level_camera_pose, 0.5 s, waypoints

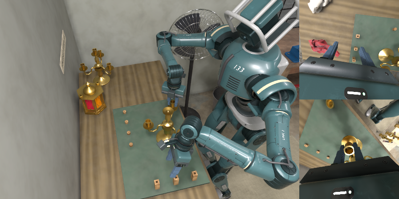R 93 890 839, -1 100 -2, 93 0 -38, 26. L 56 807 435, -29 95 -14, -12 11 99, 66. Base. Camera 1081, -2 72 70, 100 3 0
R523722460499600498593500462026 L514702359471595486488511599066 B500500500

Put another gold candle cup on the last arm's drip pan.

R523725460499600498593500462016
